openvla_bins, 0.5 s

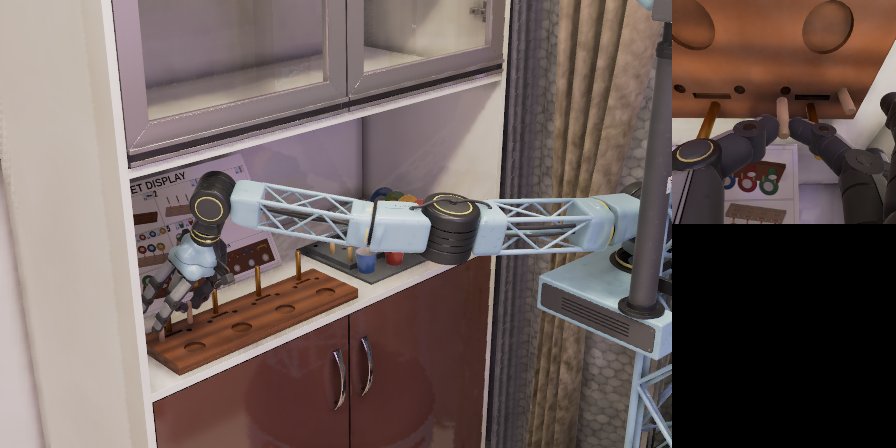R -310 166 1948, -26 78 56, -73 22 -64, 5, tips 0 -16 175, 30 95 176, 0 13 177, -30 95 176. Camera 970, -1 -93 -37

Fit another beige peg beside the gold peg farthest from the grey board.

126 132 128 128 127 127 0 128 128 128 128 128 128 128 128 128 128 128 128
